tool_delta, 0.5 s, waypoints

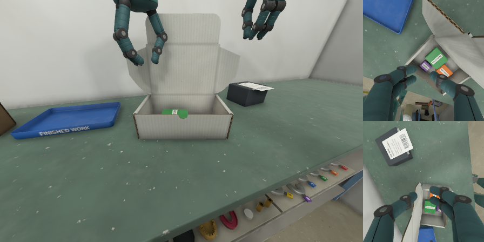R 178 -43 375, -2 99 11, 11 11 -99, 24, tips 0 -21 146, 12 20 146, -12 20 147. L -82 13 321, 6 100 -6, 75 -1 66, 26, tips 0 21 145, 12 -22 146, -12 -22 146. Base. Head 0 30. Camera 1062, 0 50 87, 100 0 0

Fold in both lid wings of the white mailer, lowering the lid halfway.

R481472511498502514499t500500500i500501500m500499500 L559494442490511429496t500500501i500502500m500502501 B500500500
